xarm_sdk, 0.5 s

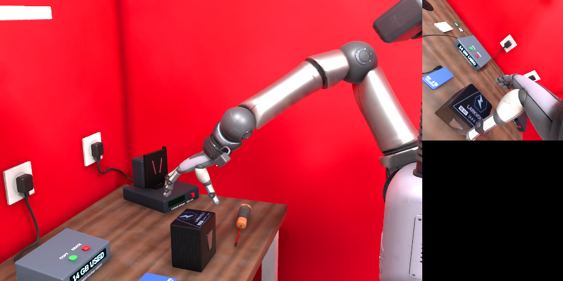R 522 -16 1003, 4 0 -100, 100 0 4, 81, tips 13 -19 99, 17 98 99, 3 99 100, -11 101 96. Camera 140 848 1392, 35 -90 -26, -93 -36 -2
arm.set_servo_cartesian([522.5, -16.3, 1002.7, 177.6, -0.2, 90.0])
arm.set_gripper_position(850)
arm.move_thumb(12.6, -19.4, 98.8)
arm.move_index(17.4, 97.7, 99.3)
arm.move_middle(3.3, 98.7, 100.4)
arm.move_ring(-10.6, 100.9, 95.8)

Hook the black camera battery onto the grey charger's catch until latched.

arm.set_servo_cartesian([521.9, -16.4, 980.3, 177.6, -0.2, 90.0])
arm.move_thumb(12.8, -13.5, 101.4)
arm.move_index(17.3, 94.2, 100.8)
arm.move_middle(3.3, 95.8, 101.6)
arm.move_ring(-10.6, 94.9, 99.8)
